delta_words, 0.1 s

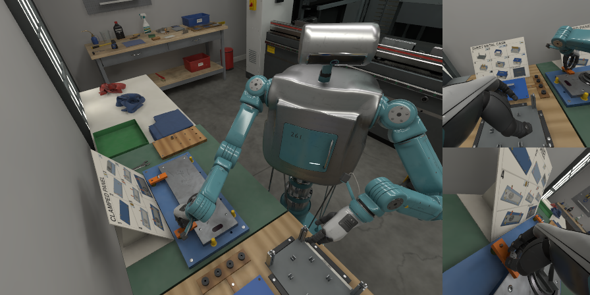R -187 780 461, 0 100 -1, -74 1 67, 12, tips 18 34 124, 25 60 127, 7 62 126. L 240 656 354, -37 87 33, 65 -1 76, 37, tips 15 -11 124, 15 -82 126, 6 -44 74. Base. Camera 828, -4 65 76, 100 7 0

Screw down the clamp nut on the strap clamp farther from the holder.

R right 2 down 1 away 3 ccw 23 open 2t499498500i499499499m500503500 L away 1 open 1t500500500i501501500m500500500 B500500500
